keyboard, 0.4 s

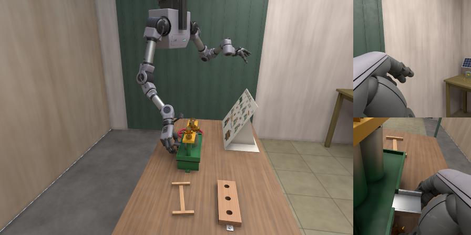R -8 590 1042, 39 91 -17, -40 1 -92, 43, tips 15 18 125, 23 76 125, 5 76 125, -11 40 66, -27 38 59. L 604 178 1862, 76 65 6, -37 50 -78, 96, tips 15 12 123, 26 -105 124, 5 -106 125, -16 -106 122, -40 -102 103. Base. Camera 1429, 0 36 93, 100 0 0

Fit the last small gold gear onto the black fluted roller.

R> d3 f9 s4
